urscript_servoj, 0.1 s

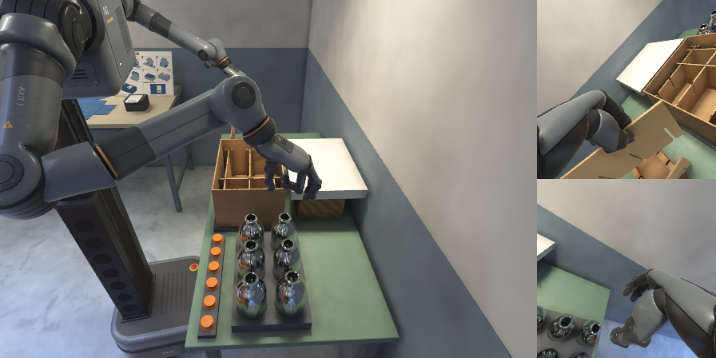R joints -12 56 -1 128 25 -77 55, 478 -403 446, -1 0 -100, 90 -44 0, 62, tips 17 8 123, 27 86 125, 6 86 124, -13 40 67. L joints -14 84 -19 117 66 -28 3, 462 386 347, 1 1 -100, -89 45 0, 0, tips 16 -39 123, 24 -53 125, 6 -53 124, -13 -42 57. Torso joints 913. Base. Camera 332 -850 832, 17 77 -61, 98 -21 1
servoj([-0.2162, 0.9814, -0.0249, 2.2360, 0.4391, -1.3520, 0.9625]) # right
rq_move(91) # right
set_thumb([0.017, 0.008, 0.123]) # right
set_index([0.027, 0.086, 0.125]) # right
set_middle([0.006, 0.086, 0.124]) # right
set_ring([-0.013, 0.040, 0.067]) # right
servoj([-0.2394, 1.4588, -0.3265, 2.0431, 1.1459, -0.4891, 0.0578]) # left
rq_move(255) # left
set_thumb([0.016, -0.039, 0.123]) # left
set_index([0.024, -0.053, 0.125]) # left
set_middle([0.006, -0.053, 0.124]) # left
set_ring([-0.013, -0.042, 0.057]) # left
set_torso([0.913])
set_base([0.000, 0.000, 0.0000])

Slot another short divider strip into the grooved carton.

servoj([-0.2150, 0.9815, -0.0259, 2.2369, 0.4386, -1.3536, 0.9634]) # right
servoj([-0.1210, 1.5120, -0.3797, 2.1010, 1.4403, -0.5454, -0.2951]) # left
set_thumb([0.021, -0.066, 0.110]) # left
set_index([0.023, -0.037, 0.117]) # left
set_middle([0.006, -0.039, 0.116]) # left
set_base([0.000, 0.000, -0.0001])
